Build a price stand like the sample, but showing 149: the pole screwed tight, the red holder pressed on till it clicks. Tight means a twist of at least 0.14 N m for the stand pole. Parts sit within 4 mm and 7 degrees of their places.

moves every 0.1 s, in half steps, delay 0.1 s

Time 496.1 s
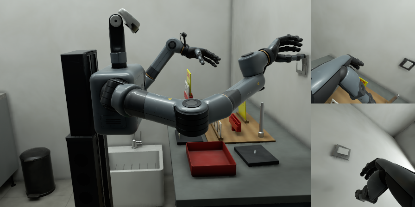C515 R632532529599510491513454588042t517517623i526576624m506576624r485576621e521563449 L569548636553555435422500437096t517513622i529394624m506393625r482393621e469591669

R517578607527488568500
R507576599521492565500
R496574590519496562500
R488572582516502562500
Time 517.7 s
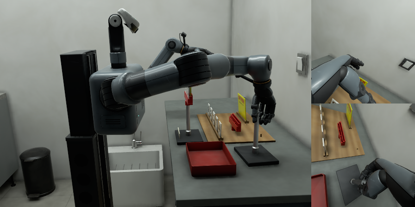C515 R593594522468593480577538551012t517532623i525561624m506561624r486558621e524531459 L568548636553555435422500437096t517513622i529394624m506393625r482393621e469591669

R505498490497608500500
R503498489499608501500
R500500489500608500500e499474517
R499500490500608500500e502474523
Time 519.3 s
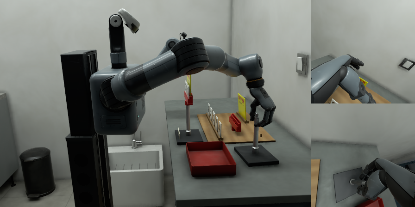C515 R593594521471593523572537441019t517528623i525564624m506563624r486561621e523522463 L569548636553555435422500437096t517513622i529394624m506393625r482393621e469591669

R505500506500392500500e498516483
R503500506500394500500e501520486
R503498506500394500500
R501500507500394500500
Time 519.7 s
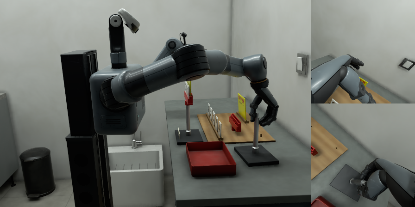C515 R594594521463593494592538512018t517529623i525563624m506564624r486561621e523526459 L569548636553555435422500437096t517513622i529394624m506393625r482393621e469591669

R498500507500392500500e510522502
R495500507500394500500t499502500
R494500505500394500500
R493500504500394500500
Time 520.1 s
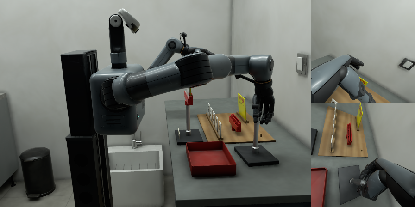C515 R594594522479592468553538576018t516529623i525563624m506564624r486561621e525531459 L569548636553555435422500437096t517513622i529394624m506393625r482393621e469591669

R494500503500394500500t500502500e519522521
R493500501500394500500
R490500501500394500500
R492500500499394501500e516514526
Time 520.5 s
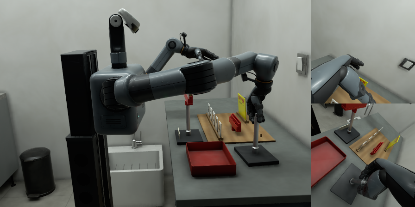C515 R593593522508593463482538591017t516530623i525563624m506564624r486561621e529537463 L569548636553555435422500437096t517513622i529394624m506393625r482393621e469591669

R493500498499394501500t501500500i500500501m500500501
R494500497500394500500t501501500i500501500m500501501r500499500e512508522
R493502495500394500500t501508498i500497499m500499500
R495500494499408499500t501516496i499493498m500497499
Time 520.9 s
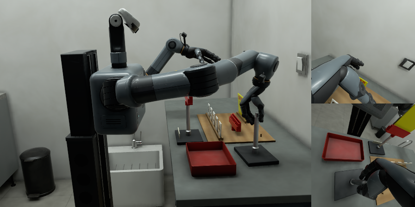C515 R593594522531593480421537549018t517529623i525563624m506564624r486560621e531540467 L569548636553555435422500437096t517513622i529394624m506393625r482393621e469591669

R496500496499426499500t502519494i499491497m500496498e503500506
R497500500500454500500
Rt501517495i499492498m500496499r500499500
hold
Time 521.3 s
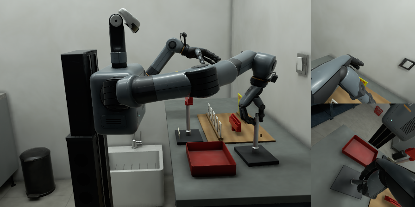C515 R593594522537593497408537509013t518532623i525561623m506562624r486560621e532541468 L569548636553555435422500437096t517513622i529394624m506393625r482393621e469591669

hold
R497500506499528499500t501517494
R498500507499558499500
R501500510499582499500e496490496
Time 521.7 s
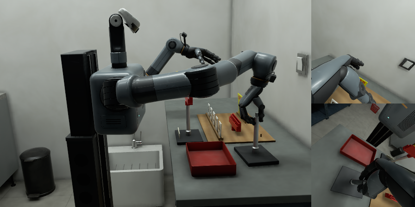C515 R593593522536593491410537522013t517532623i525560624m506562624r486559621e532541468 L569548636553555435422500437096t517513622i529394624m506393625r482393621e469591669

R504500510500598500500e493484493
R505500509500608500500
R507500507499608499500
R508500506499610499500
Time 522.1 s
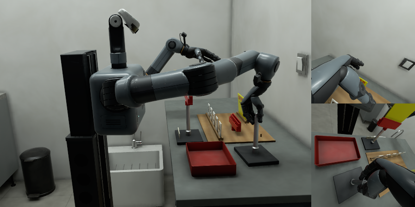C515 R593594522520593468448537577012t517532623i525560624m506562624r486559621e531539467 L569548636553555435422500437096t517513622i529394624m506393625r482393621e469591669

R511500503500608497500e484480477
R511500500500608497500e482472478
R513500499499610499500e482474481
R513500496500608500500e484474485
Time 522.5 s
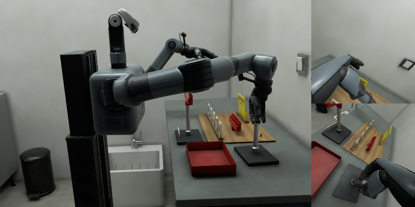C515 R593594522491592463520538590013t517533623i525561624m506563624r486559621e528536462 L568548636553555435422500437096t517513622i529394624m506393625r482393621e469591669

R512500495500608497500e482470487
R510500493499608499500e483470491
R510500491499608499500e487470498
R506500489499606499500e490472501
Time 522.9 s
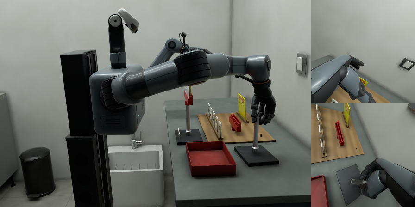C515 R593594522467592481580538547013t517532623i525560624m506562624r486559621e524530459 L568548636553555435422500437096t517513622i529394623m506393625r482393621e469591669

R505500487500606500500e491474505
R502500487500608500500e495476513
R501500486499608501500e499478517
R498500486499608501500e503480521
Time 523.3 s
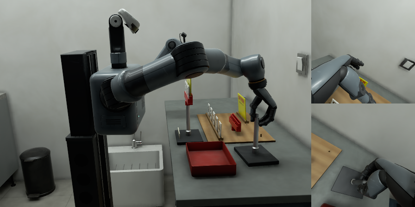C515 R593594522464593510589537475013t517533623i525561624m506563624r486559621e522524460 L569548636553555435422500437096t517513622i529394624m506393625r482393621e469591669

R493500487499608501500e505482523
R492500488499608501500e506484527 L500500497
R491500490499606501500t502513496i500494498m500496498e507488529
R490500493499590501500t501504499i500498499m500499499e507492526
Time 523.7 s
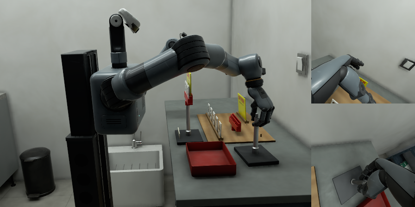C515 R593594521483593533543537418013t517533623i525561624m506563624r486559621e523520465 L569548636553555435422500437096t517513622i529394624m506393625r482393621e469591669

R490500493500564503500t500499500i500501500m500501500r500501500e505494517
R495500494501512501500t500499500i500501500m500502500r500502500
R499500496500458500500t499499500i500502500m500503501r500503500
R503500497499422501500t499499499
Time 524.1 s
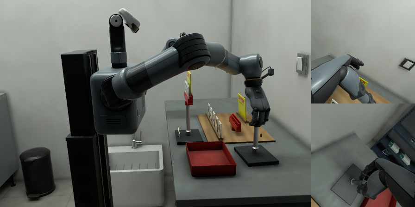C515 R593594521493593536519537409017t518530623i525562624m506564624r486560621e524519468 L569548636553555435422500437096t517513622i529394624m506393625r482393621e469591669

R506500500499402501500e491510476
R507500502500394500500
R507500502500394500500t500501500e493516471
R507498505500392500500 L499498501
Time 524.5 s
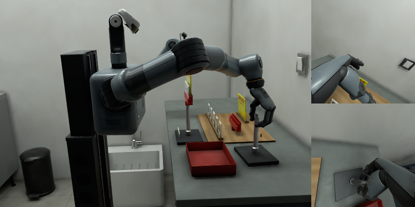C515 R593594521469593521574537445020t517528623i525564624m506565625r486562621e523522463 L569548636553555435422500437096t517513622i529394624m506393625r482393621e469591669

R504498507500392500500e498516483
R503500506500394500500e499516487
R501500504501396499500
R500500506500394500500t500502500 L501500499
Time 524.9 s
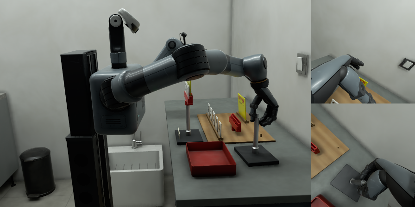C515 R594594521463593492591538517019t517528623i525564624m506565625r486562621e523526460 L569548636553555435422500437096t517513622i529394624m506393625r482393621e469591669

R498500504500394500500
R495502507500392500500e512522508
R494500505500392500500
R493500507500394500500
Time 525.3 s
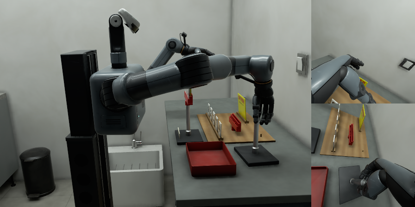C515 R594594522480592468550538578019t517529623i525564624m506565625r486562621e525532459 L569548636553555435422500437096t517513622i529394624m506393625r482393621e469591669

R493500504500394500500
R493500501500394500500t500501499e518520522
R493500501499394501500
R492500500497394500500e515514525
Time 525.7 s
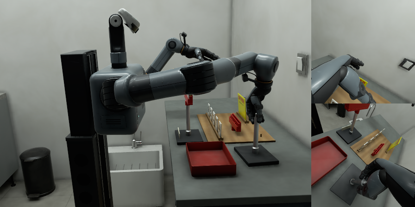C515 R593594522509593464478538590019t517529623i525564624m506565625r486562621e529537463 L569548636553555435422500437096t517513622i529394624m506393625r482393621e469591669

R492500497499394499500t500498501i500499501m500497500r500499500
R493500495500392500500t500501500i500500501m500499499r500498500e509506519
R493500495499396501500t501509498i500496499m500497499e509504519
R495500494497412500500t501518495i499491497m500495498e505502512
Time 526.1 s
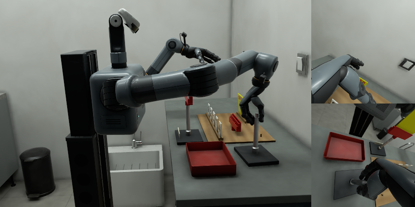C515 R593594522533593481419538546019t517528623i525564625m506563624r486561621e531540467 L569548636553555435422500437096t517513622i529394624m506393625r482393621e469591669

R496500496500432500500t501519494i499490496r500498500e501500504
R497500500500462500500m500496499
Rt501517495r500498500
Rm500496499
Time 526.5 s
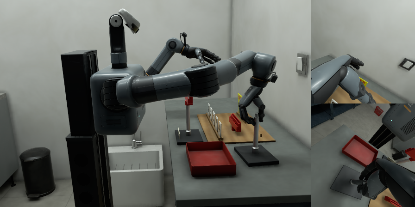C515 R593594522537593496408537509013t517532623i525560624m506561623r486559621e532541469 L569548636553555435422500437096t517513622i529394624m506393625r482393621e469591669

hold
R497500503499504499500
R497500506499526499500
R498500507500554500500
R502500509500582500500
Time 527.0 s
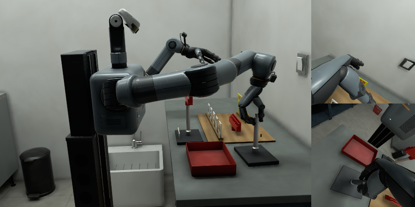C515 R593594522537593493409537516013t517531623i525560623m506561624r486558621e532541469 L569548636553555435422500437096t517513622i529394624m506393625r482393621e469591669

R502500509499600499500e492488488
R505500509499608499500e491488484
R507500507500610500500e488486481
R508500503501606499500e487484477
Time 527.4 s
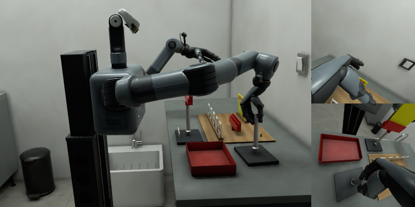C515 R593594522524592470441538571013t517532623i525561624m506561624r486558621e531539467 L569548636553555435422500437096t517513622i529394624m506393625r482393621e469591669

R510500502501608499500e485484475
R511500500500608500500e484480480
R510500499499608499500e484476482
R510500496499606499500e481472482
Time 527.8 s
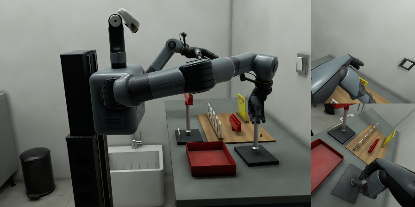C515 R593594522494593462512538592013t517532623i525561624m506561624r486558621e528536462 L568548636553555435422500437096t517513622i529394624m506393625r482393621e469591669

R510500493500606500500e484470488
R509500492500608500500
R507500490499608499500
R506500489499608499500
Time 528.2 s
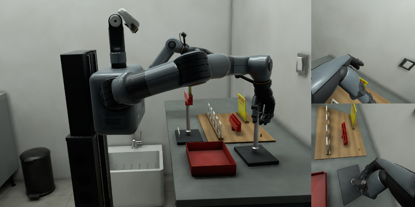C515 R593594522469592478574538555013t517532623i525561624m506561624r486558621e524530459 L568548636553555435422500437096t517513622i529394624m506393625r482393621e469591669

R503500489500608500500e493474507
R503500489499606501500e495470515
R500500489499608501500t502516495i499492498m500495498e499474520
R498500489499608501500e502480520
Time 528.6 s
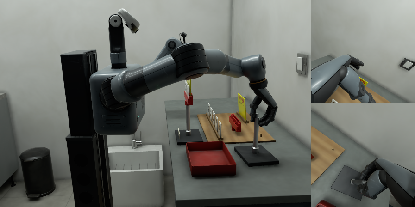C515 R593594522463593507591538484013t517532623i525561624m506561624r486558621e522524460 L569548636553555435422500437096t517513622i529394624m506393625r482393621e469591669

R496500490499606501500e505484523
R493500493499608501500e507486529
R490500493499606501500t502512496i500494498m500496498e507488529
R492500494499588501500t501504499i500498499m500499499e507490526
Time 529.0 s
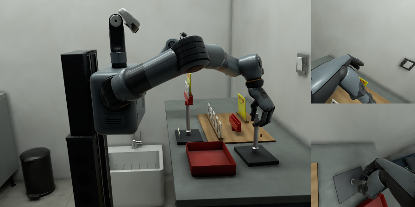C515 R593594521480593531551537422013t517532623i525561624m506562624r486558621e523520465 L569548636553555435422500437096t517513622i529394624m506393625r482393621e469591669

R493500495500564500500t500499500i500501500m500501500r500501500e505492520
R496500496501512501500t500499500m500502500r500502500
R500500497500458503500t500499500i500502500m500503501r500503500
R504500499499422501500t500499499i500502500
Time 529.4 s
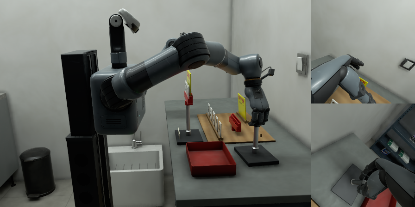C515 R593594521495593537514537408016t518530623i525562624m506562624r486559621e524519469 L569548636553555435422500437096t517513622i529394624m506393625r482393621e469591669

R506500500500400500500m500502500e491510470
R507500502500390500500t499500500
R506500503500390500500t499501500
R507500505501392499500e494518476
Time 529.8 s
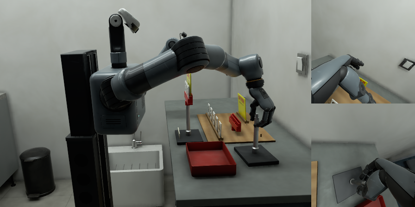C515 R593594521472593524568537437020t518528623i525564624m506564624r486561621e523522463 L569548636553555435422500437096t517513622i529394624m506393625r482393621e469590669

R505498506501392499500r500501500e497516481
R503498506500394500500t500501500e502520487
R501498507500392500500
R498500507500392500500
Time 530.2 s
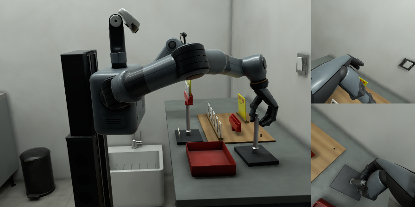C515 R594594521462593496592538507020t517528623i525564624m506565624r486562621e523526459 L569548636553555435422500437096t517513622i529394624m506393625r482393621e469591669

R498500507500394500500e511528500
R497502506500394500500t500501500
R494500505500392500500e516526512
R494500505500392500500e516522518
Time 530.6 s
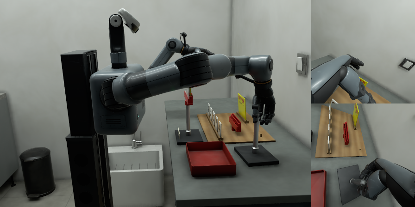C515 R594594522476592470558538572019t517529623i525564624m506565624r486562621e525532459 L569548636553555435422500437096t517513622i529394624m506393625r482393621e469591669

R493500504500394500500e516520520
R491500502500394500500e516520520
R492500500500394500500e518520522
R493500498500394500500
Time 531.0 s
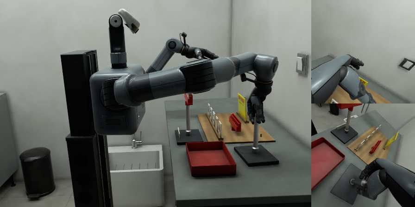C515 R593594522505593463487538592019t517529623i525564624m506565624r486562621e529537463 L569548636553555435422500437096t517513622i529394624m506393625r482393621e469591669

R492502497499394499500t500499501i500499501m500499501r500499500e513514520
R492502497499394499500i500497501m500496501e509504519
R493500495499396501500t500499500i500496500e509506519
R496498496499412501500t500506499i500498499m500499500r500497500e508506514
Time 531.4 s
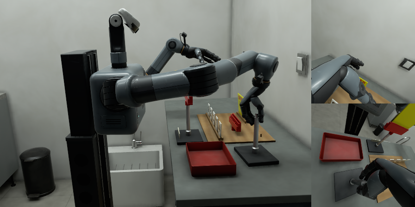C515 R593594522531593478425538554019t517528624i525564625m506564625r486561621e531540467 L569548636553555435422500437096t517513622i529394624m506393625r482393621e469591669

R499500496500434500500t501515497i500494498m500498499r500496500
R500500497499462499500t502521494i499491497m500496498
R497500500t502521494i499489497
Ri499489496m500496498r500499500
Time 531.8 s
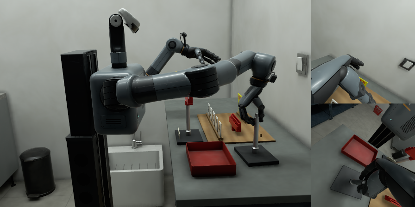C515 R593594522537593496408537510013t517531624i525561624m506560624r486558621e532541469 L569548636553555435422500437096t517513622i529394624m506393625r482393621e469591669

hold
R497500503500506500500t501517495i499491497m500497499
R497500503500528500500t501515495m500498499
R500500506500554500500i499492498e499496499
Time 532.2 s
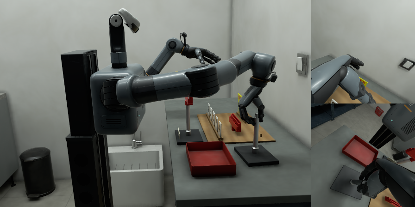C515 R593594522537593495408537510012t517531624i525561624m506560624r487557621e532541469 L569548636553555435422500437096t517513622i529394624m506393625r482393621e469591669

R501502507499582499500t502514496
R504500507500600497500m500498499e492490486
R505500506501606499500t503513496i499492497e488484481
R507500505501608499500i500494498
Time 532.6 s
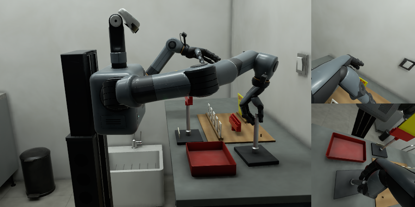C515 R593594522529593476427538557013t516531623i525561625m506560624r487557621e531540468 L569548636553555435422500437096t517513622i529394624m506393625r482393621e469591669

R508500503500608500500
R510500502499606499500i499492497e485484478
R510500499499606499500t503515496i499490497e482476478
R509500498500608497500t503516495e482474478
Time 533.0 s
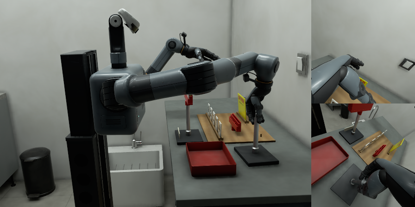C515 R593594522502592462492538592013t516532623i525561625m506560624r487557621e529537463 L569548636553555435422500437096t517513622i529394624m506393625r482393621e469591669

R509500495501608499500t503517495m500497499e482474481
R509500495500606500500t503516495e484472488
R507500493500606500500e486472494
R506500492499606499500t503515495i499492497m500498499e486472497
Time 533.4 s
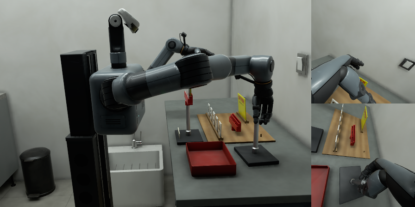C515 R593594522474592472562538569012t516532623i525561625m506560623r487557621e525531459 L568548636553555435422500437096t517513622i529394624m506393625r482393621e469591669

R505500490497608500500t503514496e490472504
R503500489499608501500t503513496e494474508
R502500490500608500500t503514496i499490497e497476511
R499500490500606500500t503515496e499478517
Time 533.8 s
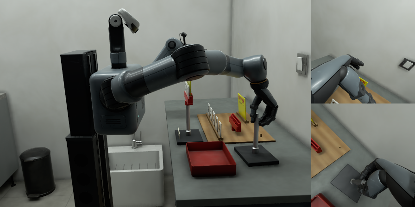C515 R593594521462593499593538502012t517532623i525561624m506560623r487557621e522525459 L569548636553555435422500437096t517513622i529394624m506393625r482393621e469591669

R498500491499608501500t503516495e503480524
R495500491500606503500e506482527
R493500493500606503500t503515496e507486529
R492500494499604501500t502511497i499493498m500499500e510490532
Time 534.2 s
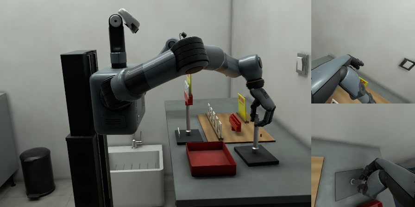C515 R593594521474593527566537435012t517532623i525561625m506560623r487557621e522521463 L569548636553555435422500437096t517513622i529394624m506393625r482393621e469591669

R493502495499590501500t501504499i500497499e510492529
R494502497500566503500t500499500i500501500m500501500r500501500
R497500497500512503500t500499500m500502500r500502500
R501500499500458503500t500499500i500502500m500503500r500503500
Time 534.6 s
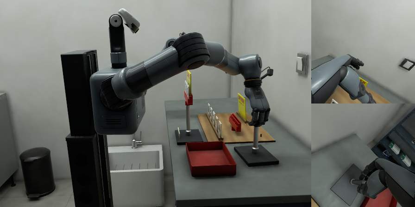C515 R593594521496593536512537408014t516530624i525562625m506559623r487557621e524519469 L569548636553555435422500437096t517513622i529394624m506393625r482393621e469591669

R504500499501422501500t500499500i500503500m500503500r500503500
R506500500500404500500t500499500e491508473 L499500499
R507500502500394500500t500499499
R507500505500394500500r500501500e493514474
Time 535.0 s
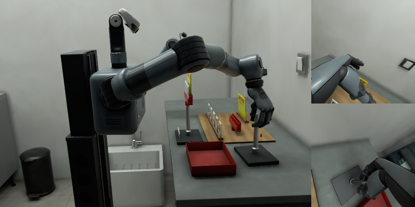C515 R593594521478593529554537425019t517528624i525565625m506563623r486560621e523521465 L569548636553555435422500437096t517513622i529394624m506393625r482393621e469591669

R507498505501394499500e495516477
R505498506501394499500e498518480
R503498506500394500500e501522486
R500500506500394500500
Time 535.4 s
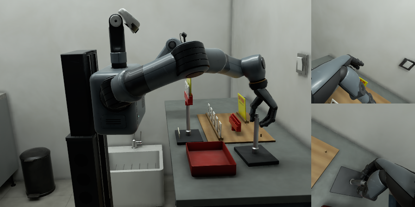C515 R594594521463593504592538488021t517527623i525565625m506563623r486561621e522524460 L569548636553555435422500437096t517513622i529394624m506393625r482393621e469591669

R498502507500394500500m500501500r500501500
R498500507500394500500t500500501m500502501r500505500e513524502
R495500507500392500500
R493500507500392500500t500502500i500497500m500499501r500496500
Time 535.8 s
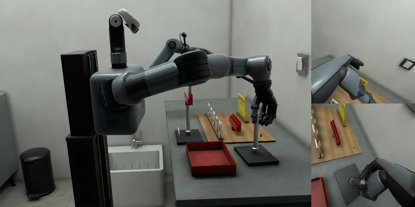C515 R594594521470592476572538557021t517527623i525565625m506564623r486562621e524530459 L569548636553555435422500437096t517513622i529394624m506393625r482393621e469591669

R491502505500394500500t500506500i500495500m500496501r500495500e516526515
R494500503500398500500e516518520
R494500503500412500500t500505500i500499500m500495500r500496500
R496500501500432500500t500501500i500498500m500499500r500496500
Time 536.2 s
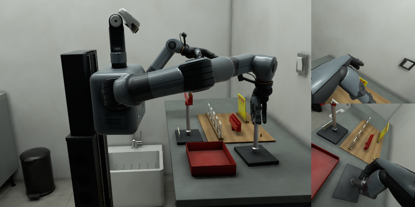C515 R594594522497593462508538592016t517530624i525563625m506562625r486560621e528536462 L569548636553555435422500437096t517513622i529394624m506393625r482393621e469591669

R497500500500462500500t501509498i500494499m500498499
Rt501516495i499490497m500497498
Rt502521493i499488496m500495498r500499500
Rm500496498
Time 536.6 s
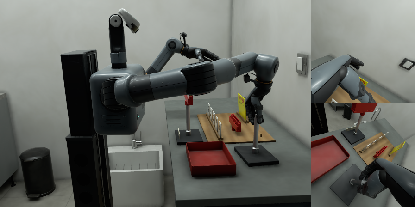C515 R593594522508593463479538590013t517531624i525562625m506559624r487556621e529538464 L569548636553555435422500437096t517513622i529394624m506393625r482393621e469591669

Rt502524492i499485495m500494498r500498500
R501500501499512499500t504534484i498478491m500490496
R503500500497528500500t503529488i498481493m500492497
R504500499499542501500t505533485i498479491m500491496e493486495
